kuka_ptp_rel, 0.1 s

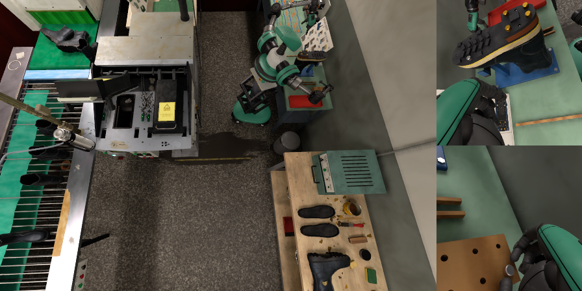R joints 105 70 -120 93 95 -30 -5, 557 -343 821, 0 1 -100, 91 41 0, 13, tips 18 27 106, 18 66 107, 6 44 74, -10 40 66, -22 39 60. L joints 126 53 -97 84 125 -94 -53, 492 241 1125, -1 24 -97, -2 97 24, 71, tips 15 12 123, 15 -104 124, 6 -43 74, -10 -40 66, -21 -39 59. Torso joints 229. Base. Camera -930 -908 2448, 11 25 -96, 93 -38 1

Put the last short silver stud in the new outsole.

R: PTP_REL {A1 -0.01, A2 -0.05, A3 0.01, A4 -0.02, A5 0.01, A6 -0.03, A7 -0.11}
R: GRIP(12.8)
L: PTP_REL {A1 -0.01, A2 -0.05, A3 -0.01, A4 -0.07, A5 0.00, A6 0.00, A7 -0.01}
